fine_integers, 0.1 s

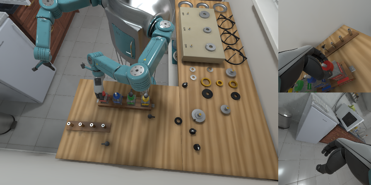R 574 -274 127, 0 0 -100, 0 -100 0, 42, tips 15 18 124, 24 75 125, 7 75 125. L 468 140 140, 0 0 -100, -67 -74 0, 32, tips 15 -23 124, 24 -70 125, 6 -70 125. Base. Camera 570 541 893, -32 -29 -90, -68 73 1
57379,-27413,12652,-31372,-2,1,4177,1497,1833,12410,2372,7495,12520,661,7524,12520,46833,14014,13963,-29336,11229,83,3168,1533,-2310,12444,2357,-7001,12535,637,-6955,12496,0,0,0

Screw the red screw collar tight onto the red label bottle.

57353,-27421,12664,-31365,5,-9,4143,1507,1824,12411,2369,7500,12518,656,7458,12511,46892,13931,13863,-30169,8762,84,1680,1777,-4895,11652,2175,-5698,12233,644,-5773,12090,-7,-1,3
